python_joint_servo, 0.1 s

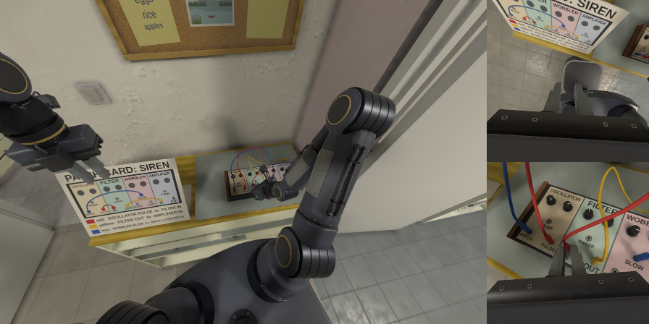R joints 20 29 -5 144 -25 -33 -22, 383 -226 79, 62 21 -76, 30 -95 -2, 9. L joints -32 4 -11 85 -18 98 19, 374 206 430, 0 0 -100, 0 -100 0, 22. Torso joints 517. Base. Camera 42 -29 745, 58 -24 -77, -39 -92 0
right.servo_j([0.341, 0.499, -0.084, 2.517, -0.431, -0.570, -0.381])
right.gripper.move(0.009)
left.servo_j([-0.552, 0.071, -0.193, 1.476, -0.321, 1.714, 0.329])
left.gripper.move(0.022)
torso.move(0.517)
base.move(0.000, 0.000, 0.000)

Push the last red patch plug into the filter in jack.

right.servo_j([0.341, 0.505, -0.085, 2.514, -0.427, -0.563, -0.379])
right.gripper.move(0.022)
